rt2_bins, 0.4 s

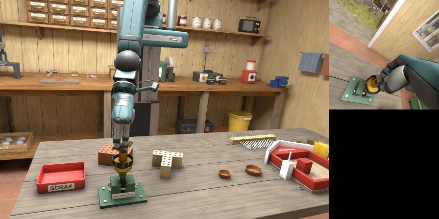R 677 -232 166, 0 0 -100, 93 -38 0, 13, tips 15 31 124, 21 58 125, 4 59 125. Base. Camera 1269 -359 445, -89 36 -28, 35 93 7

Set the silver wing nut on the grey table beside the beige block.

0 129 143 145 128 128 133 255 128 125 129 128 129 129 128 129 129 128 128 128
